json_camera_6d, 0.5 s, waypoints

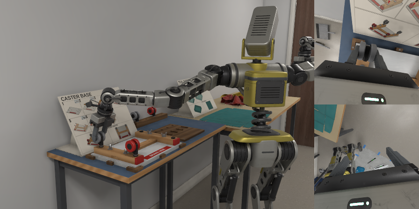R 883 -169 1844, 0 98 19, 99 -2 10, 110. L -267 149 1390, -27 89 36, 57 -15 81, 41. Base. Camera 506, 0 -98 -19
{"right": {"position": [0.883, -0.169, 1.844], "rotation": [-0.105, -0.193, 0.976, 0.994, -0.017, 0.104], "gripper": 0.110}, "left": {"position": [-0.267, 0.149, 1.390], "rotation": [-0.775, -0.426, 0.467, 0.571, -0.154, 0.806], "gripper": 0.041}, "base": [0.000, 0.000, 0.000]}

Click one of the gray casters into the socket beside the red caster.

{"right": {"position": [0.884, -0.169, 1.844], "rotation": [-0.105, -0.193, 0.976, 0.994, -0.016, 0.104], "gripper": 0.110}, "left": {"position": [-0.267, 0.147, 1.390], "rotation": [-0.775, -0.426, 0.467, 0.571, -0.154, 0.806], "gripper": 0.059}, "base": [0.000, 0.000, 0.000]}
